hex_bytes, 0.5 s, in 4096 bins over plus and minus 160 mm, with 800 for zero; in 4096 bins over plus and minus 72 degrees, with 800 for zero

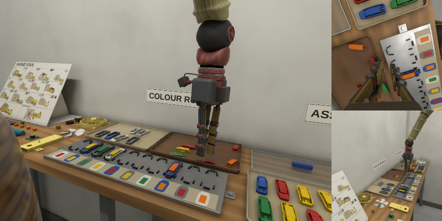R 108 200 460, -1 100 -1, -64 -1 -77, 17. Base. Camera 267, 1 22 98, 100 -4 0

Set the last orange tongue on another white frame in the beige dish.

9C35BE85E802804214DFD800800800
